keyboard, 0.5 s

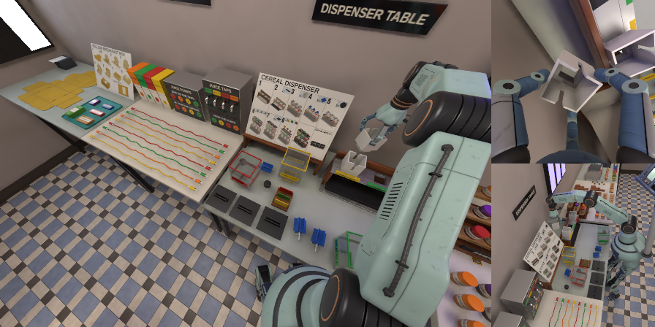R 551 505 515, 0 100 0, -100 0 -6, 76, tips 0 -48 146, 40 21 146, -40 21 146. Base. Camera 721, 0 81 58, 100 0 0

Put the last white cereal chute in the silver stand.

> d24 r39 s113 k1 e22 x15 index -1 1 1 middle 1 1 1
